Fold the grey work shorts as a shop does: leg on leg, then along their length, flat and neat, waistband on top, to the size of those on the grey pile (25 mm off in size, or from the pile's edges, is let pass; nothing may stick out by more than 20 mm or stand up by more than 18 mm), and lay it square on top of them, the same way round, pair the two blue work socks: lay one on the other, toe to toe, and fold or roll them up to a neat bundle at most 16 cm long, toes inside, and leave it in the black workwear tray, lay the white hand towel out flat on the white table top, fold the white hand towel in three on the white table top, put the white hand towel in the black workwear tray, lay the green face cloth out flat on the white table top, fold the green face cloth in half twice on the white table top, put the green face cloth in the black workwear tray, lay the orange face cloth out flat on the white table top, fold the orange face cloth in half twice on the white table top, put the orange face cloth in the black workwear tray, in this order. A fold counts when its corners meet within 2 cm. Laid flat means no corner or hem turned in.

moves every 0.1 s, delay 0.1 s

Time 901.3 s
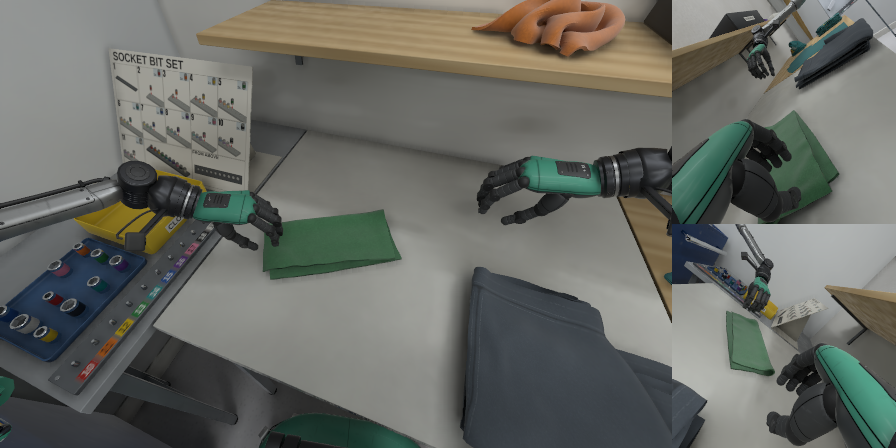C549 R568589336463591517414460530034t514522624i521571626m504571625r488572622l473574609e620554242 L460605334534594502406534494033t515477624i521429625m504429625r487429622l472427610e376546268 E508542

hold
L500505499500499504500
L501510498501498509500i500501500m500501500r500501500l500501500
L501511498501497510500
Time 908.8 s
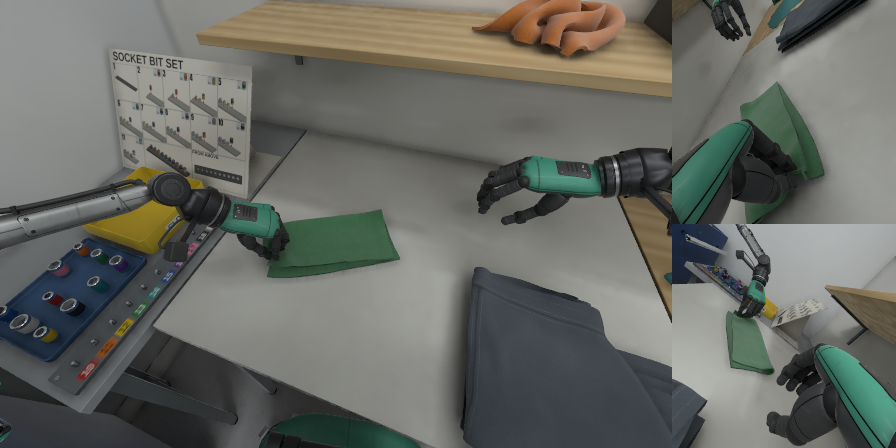C549 R568589336463591517414460530034t514522624i521571626m504571625r488572622l473574609e620554242 L463615334508600505401508485000t516462625i522447626m504449625r487453622l472452609e379548272 E508542

L494498499t499502499i498495499m500493500r500492500l500489500
L494498499500500501500t497497499i496499499m500498501r500496500l500496500
L495499499500500502500t497504499i497497498m500493500r500492500l501494500
L495498499500500503500i498499499m500495501r500495500l501497500
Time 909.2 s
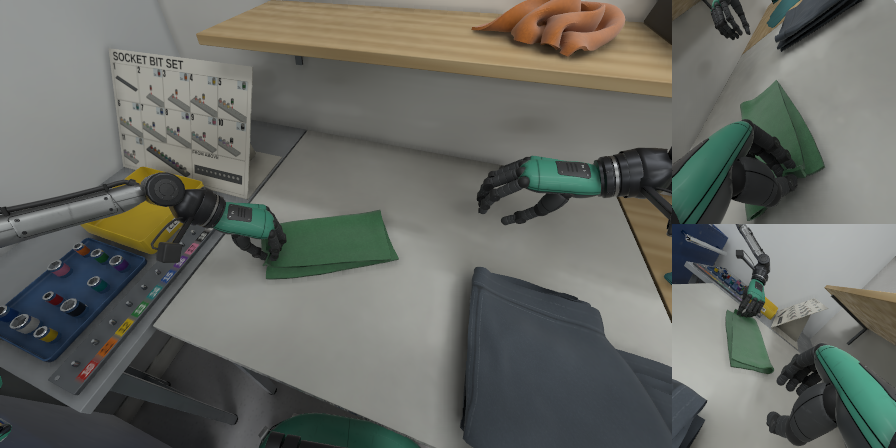C549 R568589336463591517414460530034t514522624i521571626m504571625r488572622l473574609e620554242 L460614333507600505401508485002t516462625i522443626m504445625r487446622l472444609e378547271 E508542

L495498499500500504500t498509499i498492498m500489500r500491500l499491500
L495498499500500504500t500510500i498488499m500488500r500491500l500490500
Li500492500m500493499r500492500
L499499500t501504501i501497501m500498500
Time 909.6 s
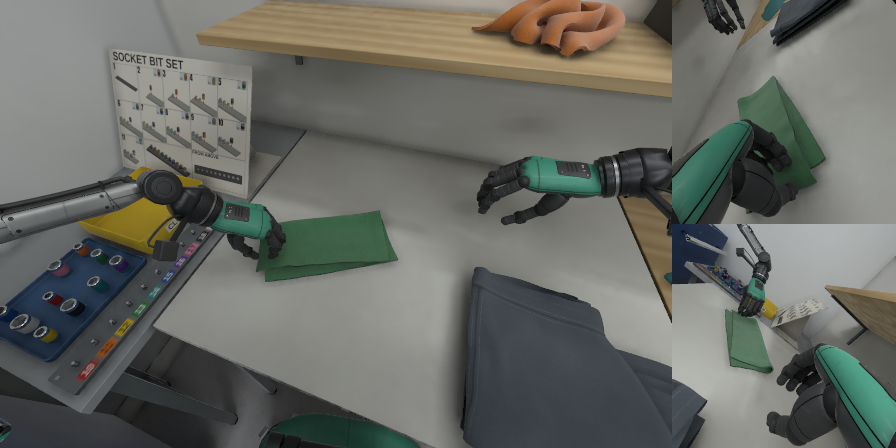C549 R568589336463591517414460530034t514522624i521571626m504571625r488572622l473574609e620554242 L458614333502600505401502485022t514471624i519434624m504433625r487436622l472434609e377546270 E508542

hold
hold
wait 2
L497500499500500499500
L493501499500501497500
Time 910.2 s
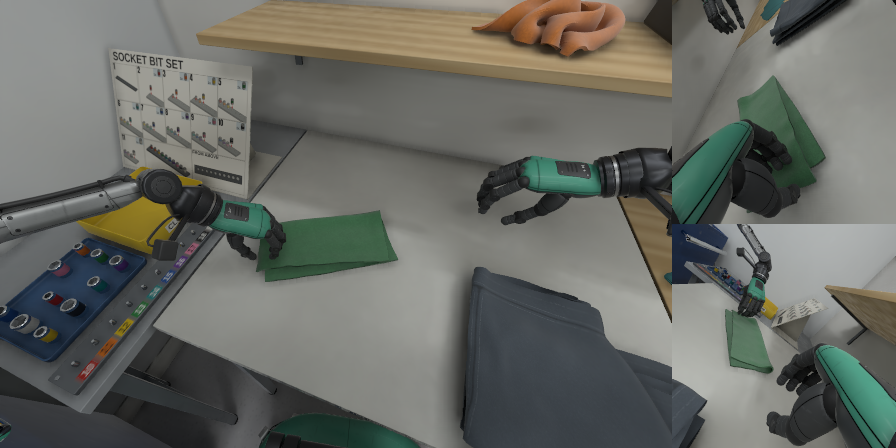C549 R568589336463591517414460530034t514522624i521571626m504571625r488572622l473574609e620554242 L458614333502600505401502485025t515473625i521434625m504433625r487433622l472432609e377546270 E508542

L492501499500502496500
L492502499500502497500
L495505499500501498500
L499508499500501499500
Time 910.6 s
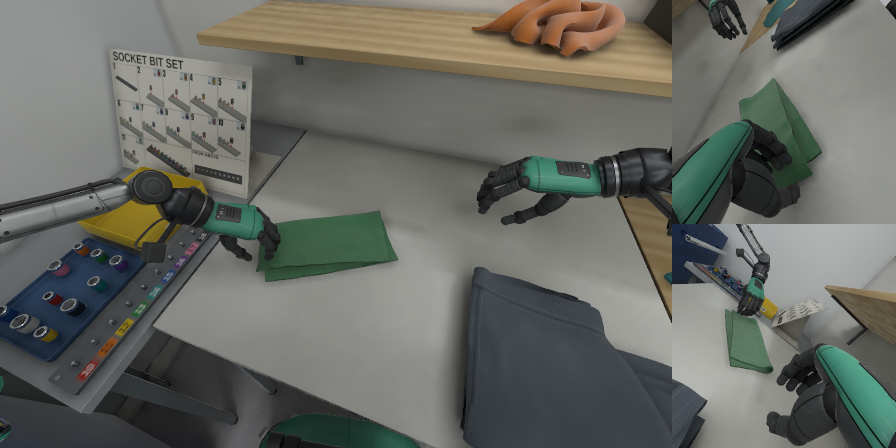C549 R568589336463591517414460530034t514522624i521571626m504571625r488572622l473574609e620554242 L455614333506600505401507487025t515473625i521434625m504433625r487433622l472432609e376545268 E508542

hold
L500502500
hold
hold
Li501500501
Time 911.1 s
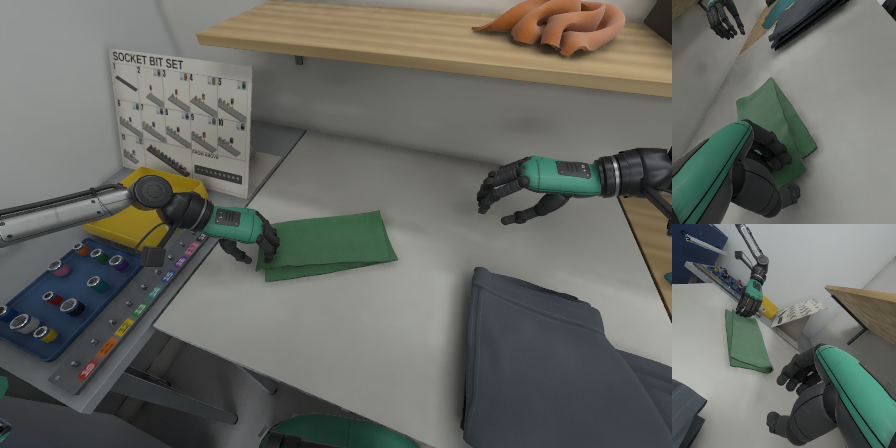C549 R568589336463591517414460530034t514522624i521571626m504571625r488572622l473574609e620554242 L455616332507600505401508488025t515473625i521434625m504433625r487433622l472432609e376546268 E508542

L500501500
L500502500m500501500
L500503500
hold
hold
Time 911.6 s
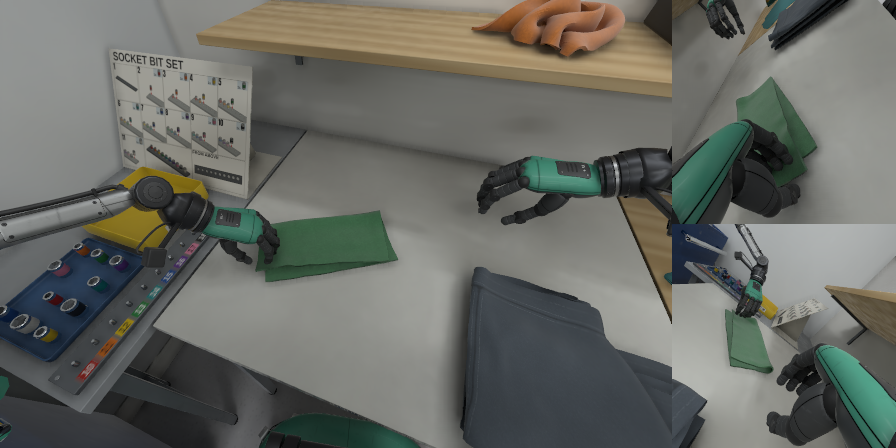C549 R568589336463591517414460530034t514522624i521571626m504571625r488572622l473574609e620554242 L455617333507600505401508488024t515473625i521434626m504434625r487433622l472432609e377546269 E508542

Lt500497499i500502499m500502500r500503500l500502500
L500502499t501494499i499504499m500501500r500507500l500507500
L501502500t500497500m500502500r500502500l500502500
L502502500t500497499i500502500m500501500r500505500l500504500
L502502500t501488496i500506498m500503499l500503500
L502502500t500497500i500503500m500503500l500503500
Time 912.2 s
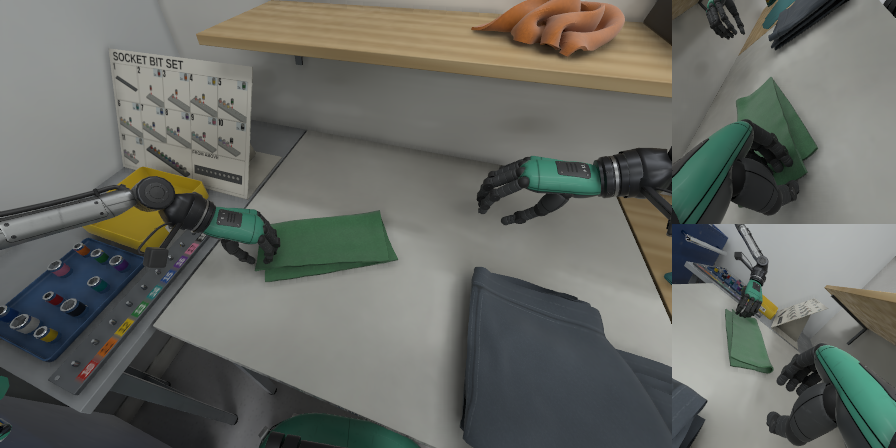C549 R568589336463591517414460530034t514522624i521571626m504571625r488572622l473574609e619554242 L455617333507600505401508488017t515469624i521438625m504437625r487437622l472436609e377546269 E508542

L503501500i500502501m500503501r500504500l500504500
L502501500t499503502m500502501
L502502500t500499501i500502501m500503501r500505500l500505500
L503503500t500497501i500503501m500504501r500506500l501506500
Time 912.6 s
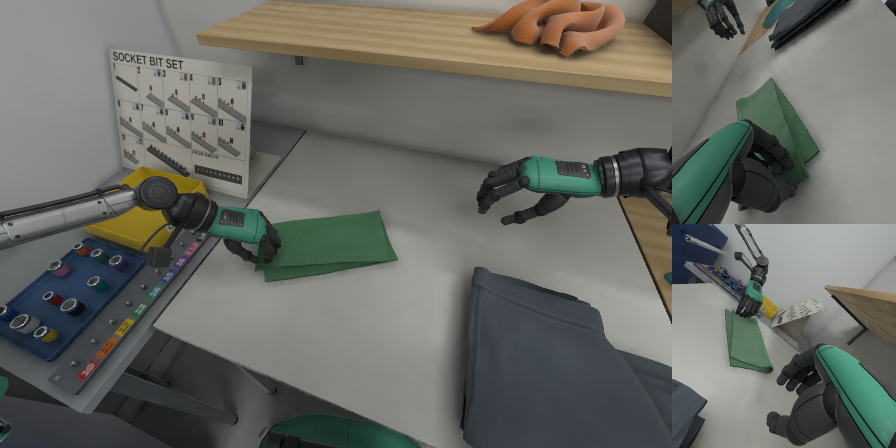C549 R568589336463591517414460530034t514522624i521571626m504571625r488572622l473574609e620554242 L456617333507600506401508488009t515465624i521442625m504441625r487442622l472441609e377547269 E508542

Lt500496500i500504500r500506500l501506500
L501502500t500495500i500504500m500504500r500506500l500506500
Lt500494499i500505500m500505500r500506499l500505500
Lt500494500
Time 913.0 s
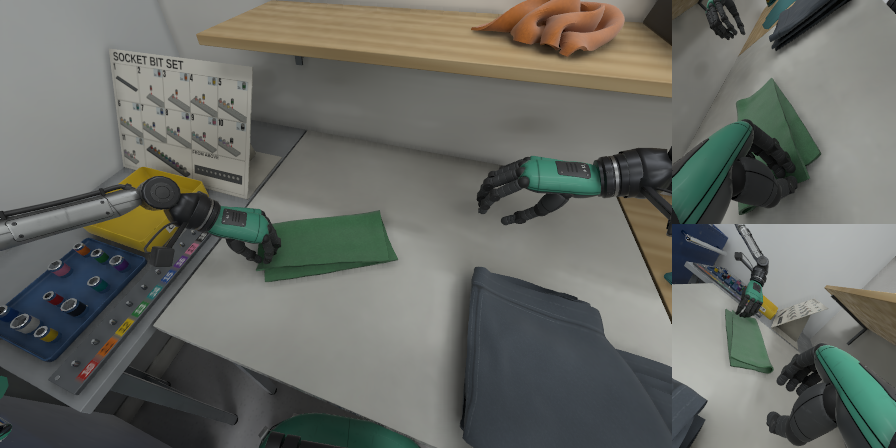C549 R568589336463591517414460530034t514522624i521571626m504571625r488572622l473574609e619554242 L457617333507600506401508488002t515463625i521447625m504445625r487449622l472447610e377547270 E508542

L499503499t500494500i500505499m500505500
Lt500494500m500505500
Lt500493499i500502499m500503500
Lt502481493i499510496m501504498
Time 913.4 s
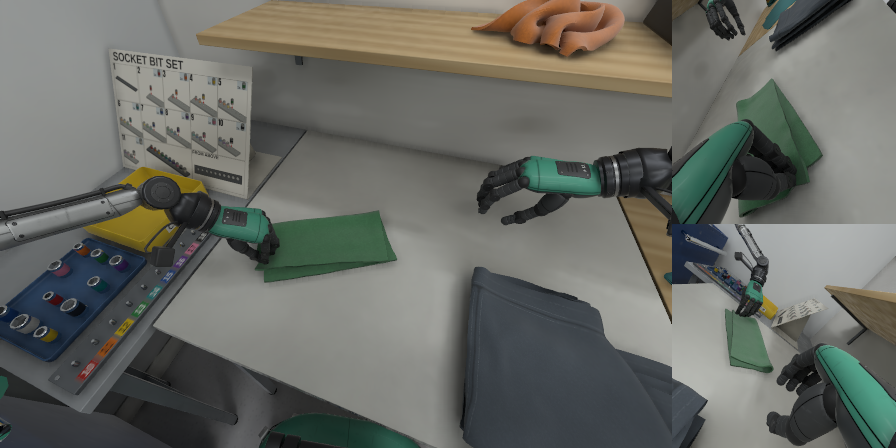C549 R568589336463591517414460530034t514522624i521571626m504571625r488572622l473574609e619554242 L458617333507600506401508488000t514459626i521450625m504450626r487453621l472451610e377547270 E508542

Lt505466484i498519491m501510495
Lt506458477i497524488m501512493
Lt507461478
L500499500
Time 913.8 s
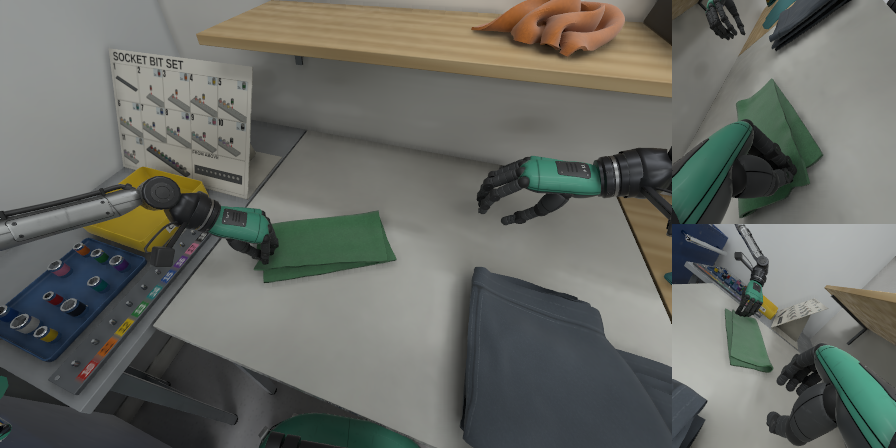C549 R568589336463591517414460530034t514522624i521571626m504571625r488572622l473574609e620554242 L458617333507600506401508488000t513453624i521450626m504451625r487453621l472451610e377547270 E508542

L500494499
L501489498
L502485499
L502484499
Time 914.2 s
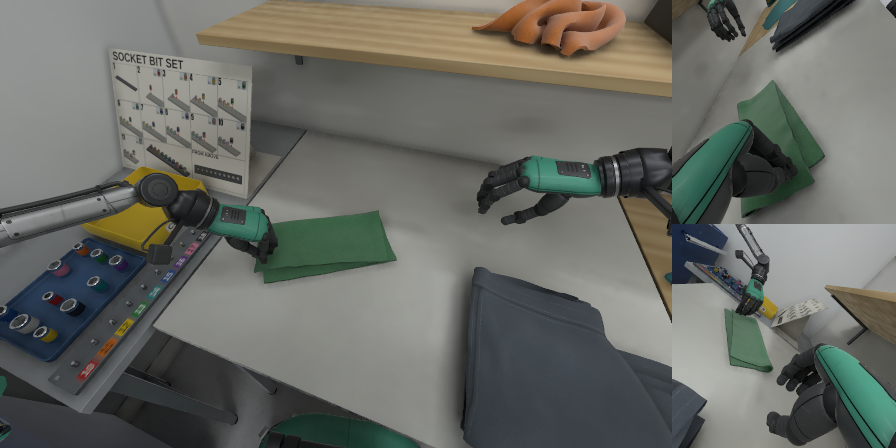C549 R568589336463591517414460530034t514522624i521571626m504571625r488572622l473574609e620554242 L458615332507600505401508488000t513451624i522451625m505451625r487453621l472451610e377546269 E508542

L501490499
hold
Lt502505501i499498500m499499500r500496500l500496500
hold
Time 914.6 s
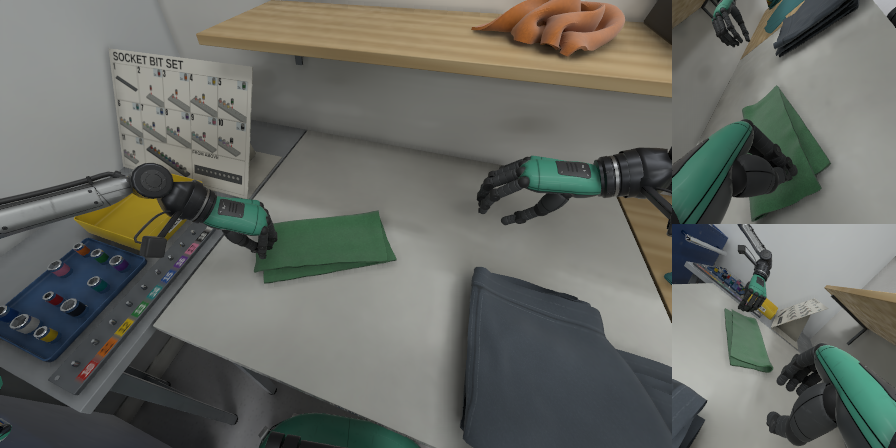C549 R568589336463591517414460530034t514522624i521571626m504571625r488572622l473574609e620554242 L458610332507600505401508488000t513451624i522451625m505451625r487453621l472451610e377545269 E508542

hold
L500499500t502492496i499506498m500502499
Lt502489495i499508497m500502498
Lt501494497i500506498m500501499
Lt501500499i500502499m500499500
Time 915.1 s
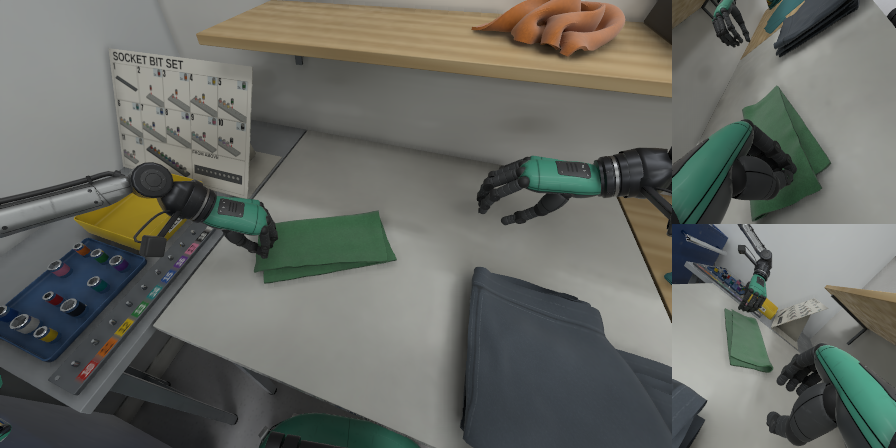C549 R568589336463591517414460530034t514522624i521571626m504571625r488572622l473574609e620554242 L458610332507600505401508488000t513454623i522449626m503450625r487449621l472447610e377545269 E508542

hold
hold
L498501500500500499500t501500500i500501500r500499500
L497502500500501498500t500503500i501498500m499498500r500498500l500498500
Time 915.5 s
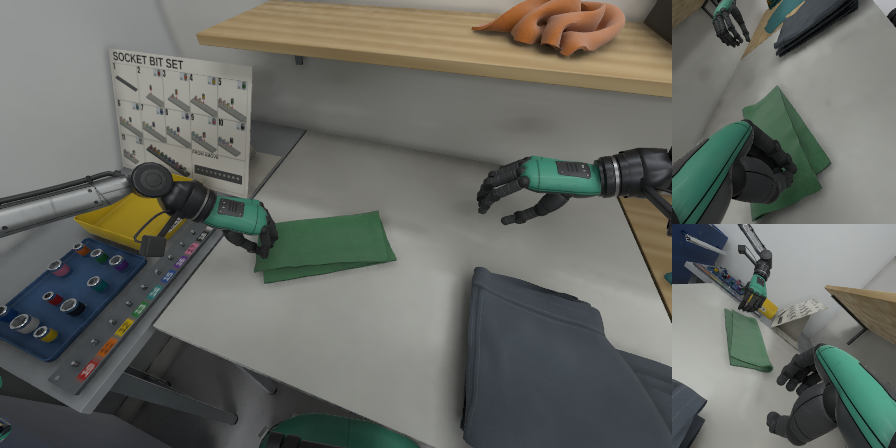C549 R568589336463591517414460530034t514522624i521571626m504571625r488572622l473574609e620554242 L458610332507600505401508488000t513455623i522448625m503449625r487449621l472447610e377545269 E508542

L496502500500501498500t500512501i501490501m499490501r500491500l500495500
L496501501500501498500t500508501i501495501m500495501r500496500l500496500
L496501501500502498500t501510500i500492500m501492500r500492500l499492500
L496502500501502498500t501504501i499498500m501497500r500497500l500495500
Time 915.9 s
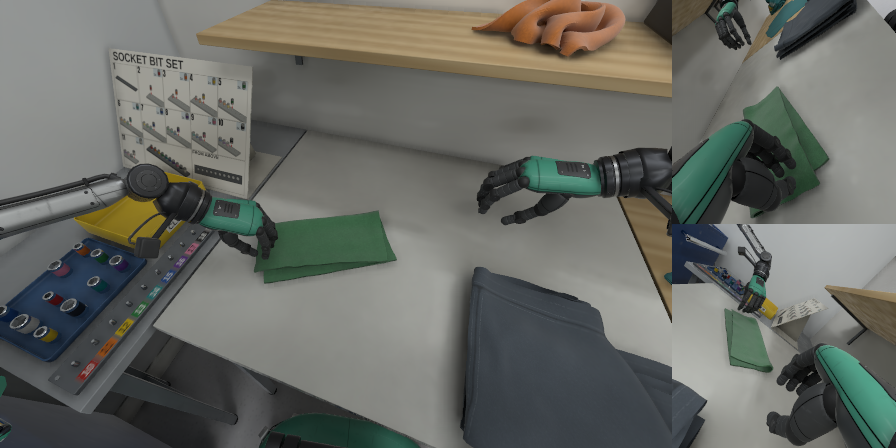C549 R568589336463591517414460530034t514522624i521571626m504571625r488572622l473574609e620554242 L457611332510599505401511490007t513464624i523442627m503443626r487443621l472443610e376545268 E508542

L497502500501501498500t501508500i499493499m501492499r500492500l500491500
L497502500500501498500t500511501i499489500m500489500r501490500l499489500
L497505500t500509500r500490500l501492500
L499508500i499494500m500494500l501494499
